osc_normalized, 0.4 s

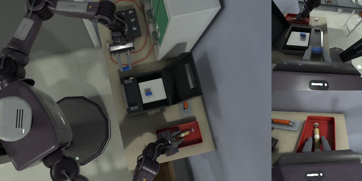R 546 -384 23, 78 -11 -62, -14 -99 0, 30. L 491 23 148, -28 -77 -57, -94 34 0, 31. Base. Camera 361 -239 1248, 10 13 -99, 84 -54 1

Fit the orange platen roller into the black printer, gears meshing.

[0.131, 0.087, 0.206, 0.008, -0.002, 0.309, 0.46, 0.000, 0.000, 0.000, 0.000, 0.000, 0.000, 1.00, 0.000, 0.000, 0.000]
